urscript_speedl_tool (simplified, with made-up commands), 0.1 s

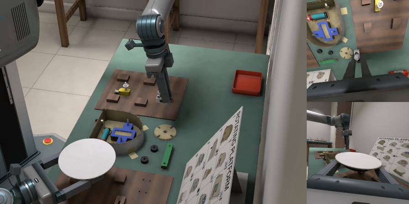R -202 996 973, 82 0 57, 57 0 -82, 114. L 24 996 1268, 19 98 -5, 23 0 97, 18. Base. Camera 1093, -1 63 78, 100 2 0

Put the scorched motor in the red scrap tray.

right: speedl(in_tool([-0.003, -0.003, -0.004, 0.00, 0.00, 0.00]), a=5)
right: rq_move(33)
left: speedl(in_tool([-0.183, 0.192, 0.037, 0.00, 0.00, 0.00]), a=5)
left: rq_move(255)
set_base([0.000, 0.000, 0.00])
